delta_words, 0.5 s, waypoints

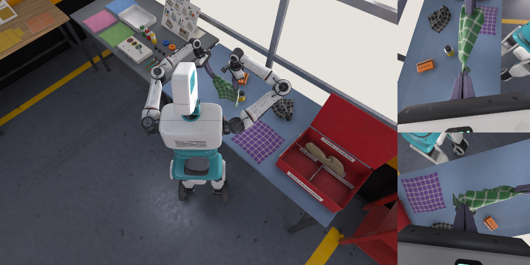R 133 1196 990, 1 100 0, -38 1 93, 2. L -6 1239 1130, 39 89 -23, -51 0 -86, 2. Base. Camera 1489, -7 87 48, 100 8 0

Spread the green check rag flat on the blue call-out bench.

R right 9 down 9 away 4 ccw 7 close 2 L right 7 up 34 away 12 tipaway 3 tipleft 6 close 2 B500500500
